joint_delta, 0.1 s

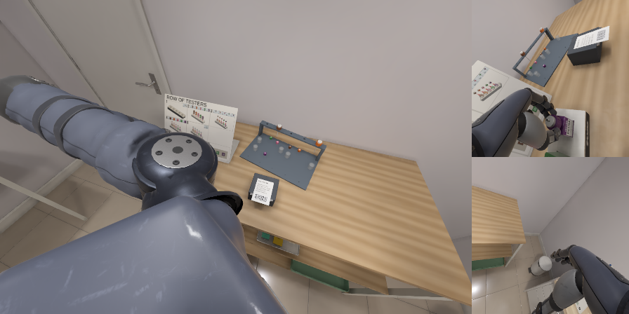R joints -51 82 99 121 95 -99 23, 352 -437 525, 0 0 -100, 100 0 0, 96, tips 15 -12 123, 21 106 124, 4 106 125, -13 107 122, -28 104 102. L joints 77 130 -131 109 -27 13 91, 151 551 115, 0 0 -100, -100 3 0, 22, tips 15 -28 124, 23 -64 125, 6 -65 125, -10 -40 65, -21 -40 58. Torso joints 858. Base. Head 63 51. Camera 85 68 724, 29 56 -77, 89 -46 0

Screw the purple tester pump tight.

L508496503484489540477484t503470488i498515495m499514494r500500497l501500498 B500500500 E499500
